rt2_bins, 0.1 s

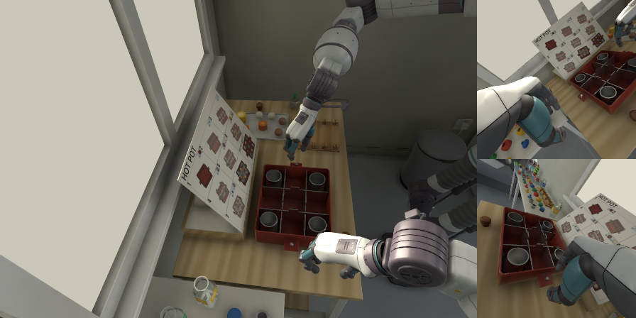R 641 59 117, 3 2 -100, 63 78 3, 26, tips 21 26 153, 22 90 155, 9 54 92. L 549 514 214, 0 0 -100, -97 25 0, 44, tips 21 -26 153, 30 -90 155, 6 -90 154. Base. Camera 654 819 928, 18 -64 -74, -98 -18 -9

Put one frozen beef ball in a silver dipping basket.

0 133 110 128 128 128 128 201 128 129 128 128 128 128 128 128 128 128 128 128 128 128 128 162 128 128 128 128 128 128 128 128 128 128 128 128
